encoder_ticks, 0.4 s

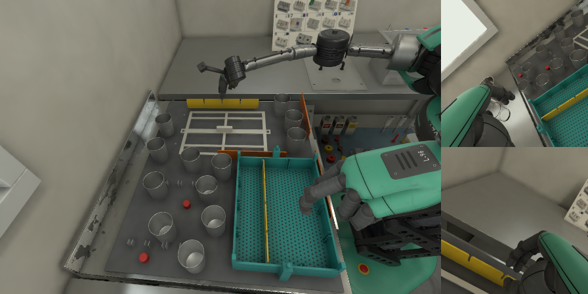R joints 102 21 -89 49 44 -99 117, 719 -297 91, 23 -11 -97, 1 -99 11, 14, tips 15 32 125, 24 62 125, 6 62 125, -10 40 66, -21 39 59. L joints 135 73 -83 112 90 -93 39, 476 292 312, 0 0 -100, -100 0 0, 96, tips 15 12 123, 23 -106 124, 6 -106 125, -10 -40 66, -21 -39 60. Torso joints 175. Base. Camera 626 462 624, 11 -66 -74, -99 -8 -7
3205,2286,1040,2601,2550,921,3380,14,15,32,125,24,62,125,6,62,125,-10,40,66,-21,39,59,3583,2879,1105,3327,3072,988,2495,96,15,12,123,23,-106,124,6,-106,125,-10,-40,66,-21,-39,60,175,0,0,2048

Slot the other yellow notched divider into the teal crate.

3196,2273,1040,2558,2540,935,3388,15,15,32,125,24,61,125,6,61,125,-10,40,66,-21,39,59,3582,2879,1105,3327,3072,989,2495,96,15,12,123,23,-106,124,5,-106,125,-10,-40,66,-20,-38,61,175,0,0,2048
